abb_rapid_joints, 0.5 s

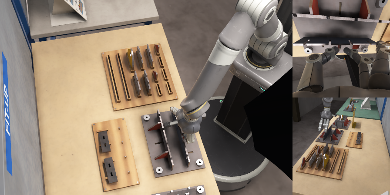R joints 8 29 3 124 -22 39 122, 467 -64 79, -10 -8 -99, -59 -80 13, 14, tips 0 -20 175, 30 108 170, 0 17 178, -30 108 170. Torso joints 837. Base. Camera 1134 242 1477, -41 -33 -85, -66 75 3
MoveAbsJ [8.1,28.5,3.0,124.1,-22.4,38.6,122.0], vmax, fine, tool0;
g_MoveTo 13.6;
Set_thumb [0.0,-19.6,175.3];
Set_index [30.3,108.4,169.5];
Set_middle [0.0,17.3,177.6];
Set_ring [-30.3,108.0,169.6];
Set_torso [836.7];
Set_base [0.0,0.0,0.0];

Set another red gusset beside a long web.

MoveAbsJ [19.6,19.7,4.2,132.3,-25.9,36.2,99.6], vmax, fine, tool0;
g_MoveTo 16.4;
Set_thumb [0.0,-20.9,175.3];
Set_index [30.3,124.0,157.7];
Set_middle [0.0,18.2,177.7];
Set_ring [-30.3,123.7,157.9];
Set_base [-0.1,0.0,0.0];
